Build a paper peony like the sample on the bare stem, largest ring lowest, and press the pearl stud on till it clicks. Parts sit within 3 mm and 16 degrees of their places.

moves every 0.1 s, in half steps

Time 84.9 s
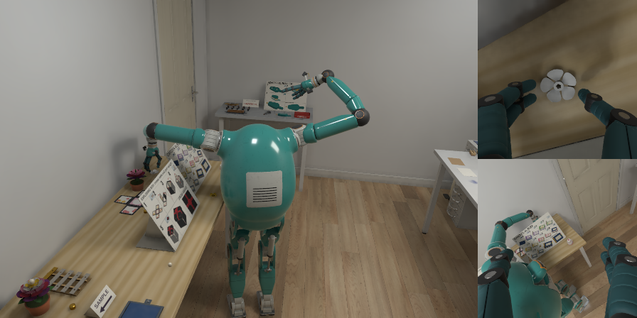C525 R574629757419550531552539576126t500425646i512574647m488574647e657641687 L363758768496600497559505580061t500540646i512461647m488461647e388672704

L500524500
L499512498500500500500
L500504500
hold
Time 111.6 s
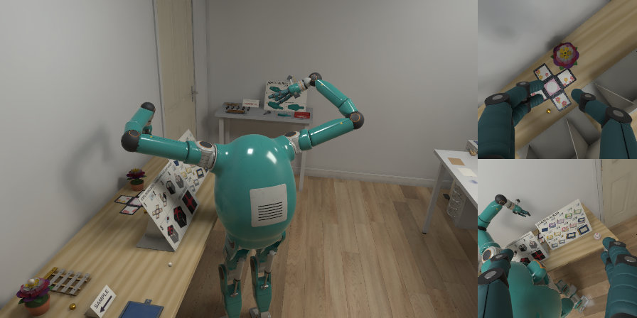C525 R550629726414550513536539585126t500425646i512574647m488574647e645641675 L370686690469593521575511565040t500529645i512472646m488472646e387647606

L518468481506490502500
L509482490504496501500
L503492497
hold
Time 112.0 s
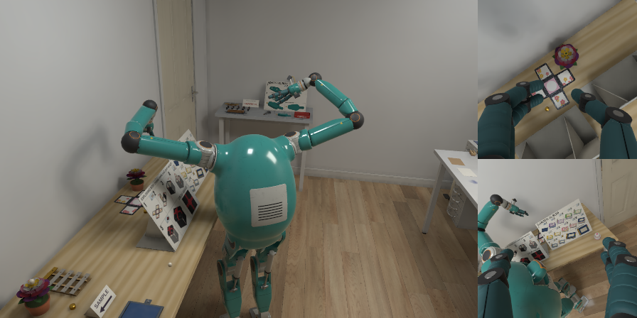C525 R550629726414550513536539585126t500425646i512574647m488574647e645641675 L372682688467592522573510567040t500529645i512472646m488472646e388647603

hold
hold
B500498505
B499495516
L502500501 B499490530
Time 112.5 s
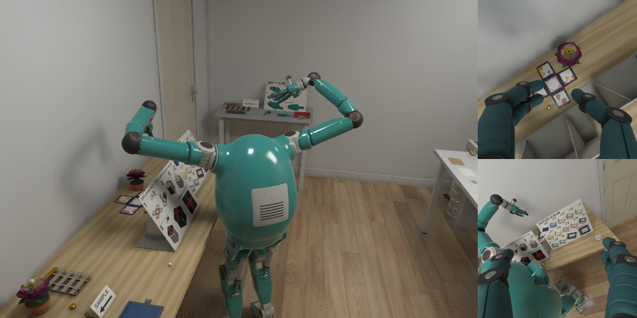C525 R548629727414550510533539586126t500425646i512574647m488574647e646641677 L371682684467592521571510570040t500529645i512472646m488472646e390647601

B498485544
B498482555
B498479563
B498477568
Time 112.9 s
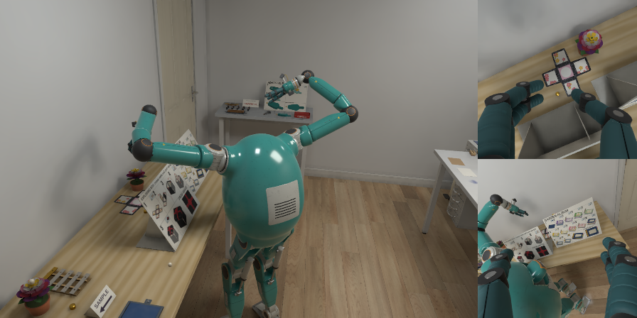C525 R541629733413550495517539590126t500425646i512574647m488574647e645641700 L375682660463592515558510581040t500529645i512472646m488472646e406647583

B498476571
B498477571
B498478568
B499480562
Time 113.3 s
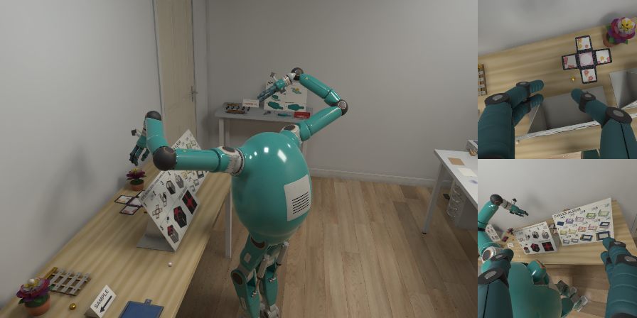C525 R531629739416550477497539592126t500425646i512574647m488574647e640641729 L384682632461592507539510592040t500529645i512472646m488472646e431647563

B499483553
B499486541
B499490528
B499495515
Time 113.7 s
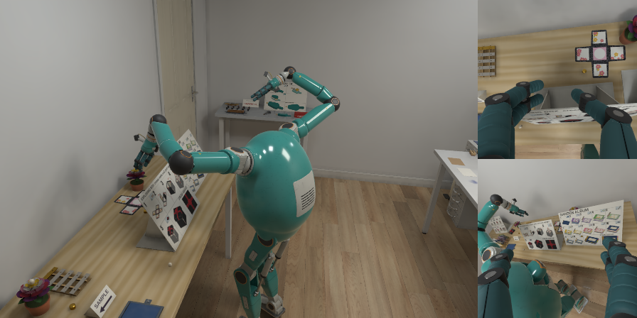C525 R525629742420550467487539591126t500425646i512574647m488574647e633641746 L391682618460592502528510595040t500529645i512472646m488472646e448647554

B499498508
B497497514
B494494527
B492490542
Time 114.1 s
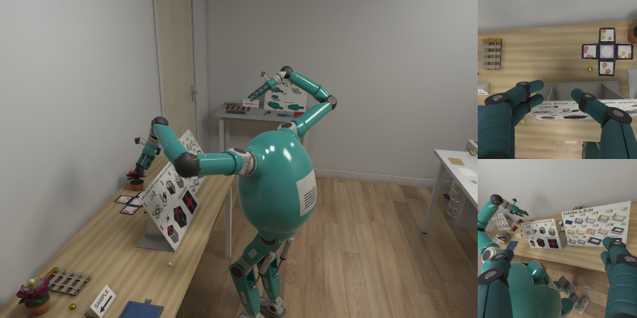C525 R521629740422550462482539590126t500425646i512574647m488574647e630641751 L396683609461592500522510597040t500529645i512472646m488472646e455647550

B490486554
B489483562
B488482568
B487482571
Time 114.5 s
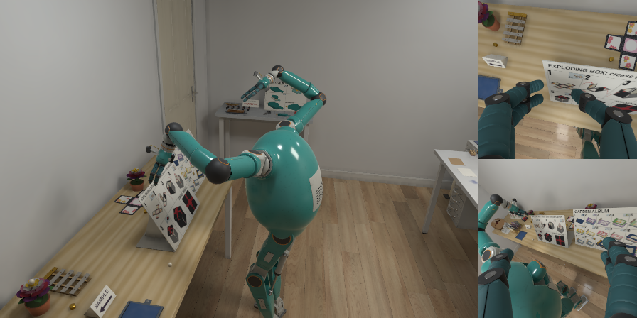C525 R514629738431550448464539585126t500425646i512574647m488574647e619641769 L416682585461592492503510599040t500529645i512472646m488472646e484647538

B487482571
L500500500 B488482568
B489484562
B490486553
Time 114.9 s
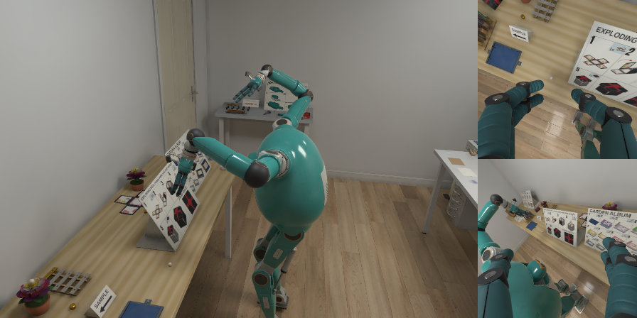C525 R506629734443550435448539576126t500425646i512574647m488574647e602641785 L441682564464592484483510598040t500529645i512472646m488472646e518647532

B492489543
B494493530
B497497516
hold
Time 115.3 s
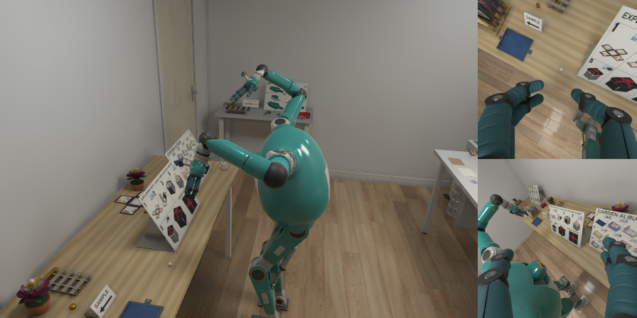C525 R503629732448549430442539571126t500425646i512574647m488574647e593641792 L452682557465592481475510596040t500529645i512472646m488472646e535647531

hold
hold
hold
hold
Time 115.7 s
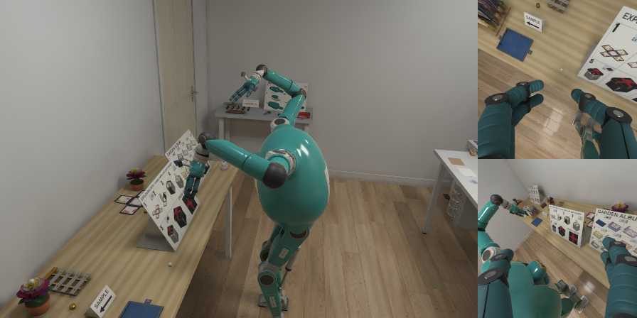C525 R503629731448550431442539571126t500425646i512574647m488574647e593641791 L452682557465592481475510596040t500529645i512472646m488472646e534647531

L494524498
L485550495502498499500
L480570492503496497500
L475582492506494495500
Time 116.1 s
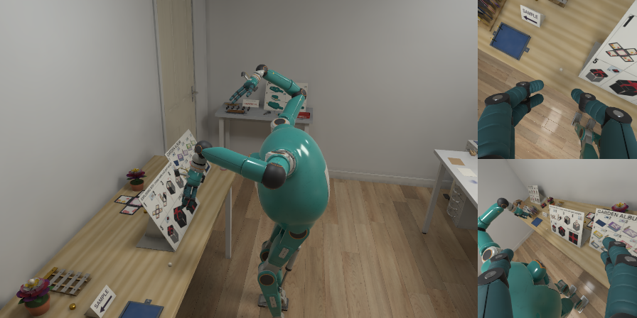C525 R503629731448550431442539571126t500425646i512574647m488574647e593641792 L448694556467593482474509596040t500529645i512472646m488472646e533647531

L475590492506494495500
L476594491505494497500
L475594492504494501500
L473594492501494502500
